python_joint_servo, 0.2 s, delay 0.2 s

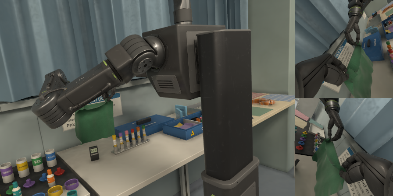R joints 67 25 -73 95 53 -50 24, 569 51 266, 14 20 -97, 67 71 24, 0, tips 14 39 101, 18 51 105, 3 52 105, -11 46 102, -23 47 92. L joints 42 50 -33 97 82 -61 -23, 570 214 273, 14 -19 -97, -63 74 -23, 0, tips 14 -36 103, 18 -48 105, 3 -49 106, -10 -42 102, -23 -44 92. Torso joints 824. Base. Camera -464 632 473, 76 -63 -19, -65 -75 -10
right.servo_j([1.178, 0.435, -1.270, 1.661, 0.926, -0.872, 0.427])
right.gripper.move(0.000)
right.move_thumb(0.014, 0.039, 0.101)
right.move_index(0.018, 0.051, 0.105)
right.move_middle(0.003, 0.052, 0.105)
right.move_ring(-0.011, 0.046, 0.102)
right.move_little(-0.023, 0.047, 0.092)
left.servo_j([0.740, 0.871, -0.577, 1.695, 1.431, -1.072, -0.408])
left.gripper.move(0.000)
left.move_thumb(0.014, -0.036, 0.103)
left.move_index(0.018, -0.048, 0.105)
left.move_middle(0.003, -0.049, 0.106)
left.move_ring(-0.010, -0.042, 0.102)
left.move_little(-0.023, -0.044, 0.092)
torso.move(0.824)
base.move(0.000, 0.000, 0.000)

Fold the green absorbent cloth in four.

right.servo_j([1.168, 0.449, -1.272, 1.726, 0.851, -0.907, 0.490])
right.move_thumb(0.015, 0.050, 0.096)
right.move_index(0.017, 0.039, 0.101)
right.move_middle(0.004, 0.046, 0.103)
left.servo_j([0.698, 0.902, -0.565, 1.759, 1.404, -1.036, -0.360])
left.move_thumb(0.013, -0.040, 0.101)
left.move_index(0.017, -0.042, 0.103)
left.move_middle(0.003, -0.045, 0.104)
